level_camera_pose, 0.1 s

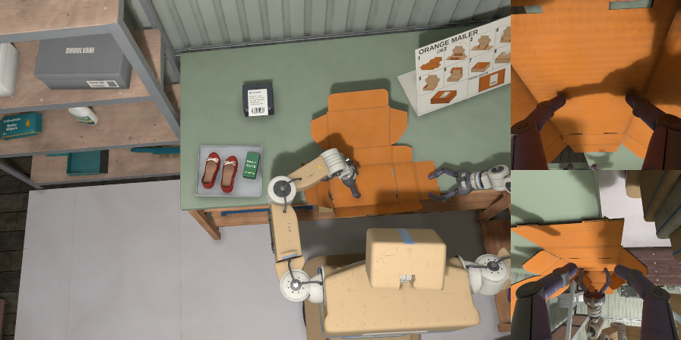R 486 1785 519, -78 61 9, -11 0 -99, 50, tips 0 -33 146, 0 33 147. L 219 1822 552, 37 93 2, -6 0 100, 81, tips 0 49 146, 0 -49 146. Base. Camera 2620, -9 94 32, 100 9 0
R621946380422561509489500401050t500500500i500500500 L555956388537593502494500600081t500500500i500500500 B500500500

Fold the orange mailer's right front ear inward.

R621947380422562508489500401050 L555957388537593502494500600079t500500501i500502502
